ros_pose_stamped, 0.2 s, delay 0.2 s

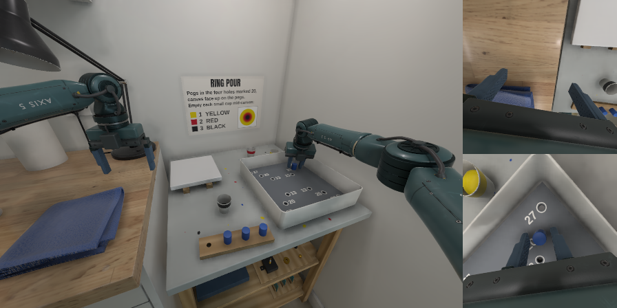R 672 -396 37, 28 -11 -95, -35 -93 0, 38. L 534 214 174, 0 0 -100, 0 -100 0, 110. Base. Head -9 28. Camera 120 -14 411, 88 -14 -46, -16 -99 0
right_pose: {position: {x: 0.6719, y: -0.3958, z: 0.0369}, orientation: {x: 0.972, y: -0.178, z: 0.151, w: 0.030}}
right_gripper: {position: 0.0376}
left_pose: {position: {x: 0.5343, y: 0.2144, z: 0.1740}, orientation: {x: -1.000, y: 0.000, z: 0.000, w: 0.000}}
left_gripper: {position: 0.1100}
base: {forward: 0.0000, left: 0.0000, turn_left: 0.000}
head: {pan: -0.157, tilt: 0.480}

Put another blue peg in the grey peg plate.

right_pose: {position: {x: 0.6634, y: -0.3852, z: 0.0914}, orientation: {x: 0.973, y: -0.178, z: 0.147, w: 0.030}}
left_pose: {position: {x: 0.5343, y: 0.2145, z: 0.1741}, orientation: {x: -1.000, y: 0.000, z: 0.000, w: 0.000}}
base: {forward: 0.0000, left: -0.0002, turn_left: 0.000}
